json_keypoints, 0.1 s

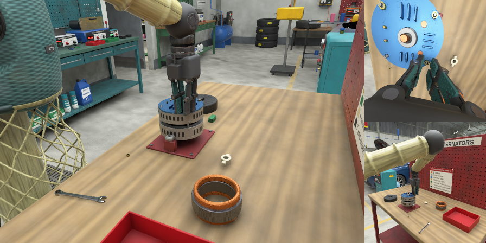R 738 -272 151, 1 0 -100, 87 -49 1, 17. Camera 802 -954 424, -10 90 -42, 100 9 -4
{"arm": {"points": [737.2, -271.3, 271.2, 721.5, -262.4, 151.1, 754.2, -280.7, 151.3]}}

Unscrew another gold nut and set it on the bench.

{"arm": {"points": [734.7, -270.5, 270.8, 720.6, -259.2, 150.7, 750.1, -282.2, 150.9]}}
